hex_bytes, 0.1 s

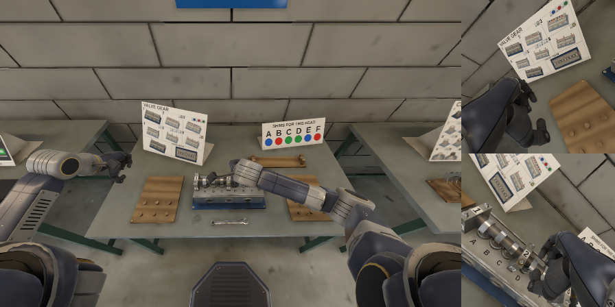R 16 565 351, 0 100 0, -16 0 99, 11, tips 17 28 107, 17 66 108, 7 44 74, -10 41 64, -21 39 58. L -401 501 336, 0 100 0, 1 0 -100, 20, tips 17 -22 106, 17 -72 108, 6 -43 74, -10 -40 66, -22 -39 60. Base. Head 0 49. Camera 743, 0 75 66, 100 0 0

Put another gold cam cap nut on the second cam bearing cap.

6E57FA7F48007FD7B6E26800800800800800800800800800800800800800800800800800800800800800C86800800800800800800800800800800800800800800800800800800800800
